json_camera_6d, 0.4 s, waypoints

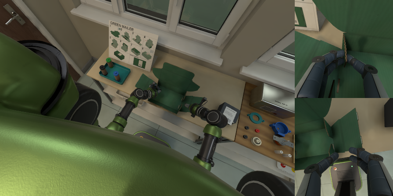R 290 72 800, 13 4 99, 85 51 -13, 25, tips 0 -22 146, 12 21 146, -12 21 146. L 71 -88 970, 33 -43 84, 91 38 -16, 0, tips 0 10 145, 12 -5 144, -12 -4 147. Base. Camera 909, 0 -39 -92
{"right": {"position": [0.290, 0.072, 0.800], "rotation": [0.507, -0.861, -0.032, 0.853, 0.506, -0.129], "gripper": 0.025, "thumb": [0.000, -0.022, 0.146], "index": [0.012, 0.021, 0.146], "middle": [-0.012, 0.021, 0.146]}, "left": {"position": [0.071, -0.088, 0.970], "rotation": [0.250, -0.819, -0.517, 0.911, 0.379, -0.160], "gripper": 0.000, "thumb": [0.000, 0.010, 0.145], "index": [0.012, -0.005, 0.144], "middle": [-0.012, -0.004, 0.147]}, "base": [0.000, 0.000, 0.000]}

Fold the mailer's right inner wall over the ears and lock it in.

{"right": {"position": [0.234, 0.065, 0.869], "rotation": [0.401, -0.914, 0.056, 0.907, 0.388, -0.165], "gripper": 0.025, "thumb": [0.000, -0.022, 0.146], "index": [0.012, 0.021, 0.147], "middle": [-0.012, 0.021, 0.146]}, "left": {"position": [0.071, -0.087, 0.972], "rotation": [0.255, -0.823, -0.508, 0.910, 0.382, -0.161], "gripper": 0.000, "thumb": [0.000, -0.011, 0.135], "index": [0.012, 0.015, 0.133], "middle": [-0.012, 0.010, 0.140]}, "base": [0.000, 0.000, 0.000]}
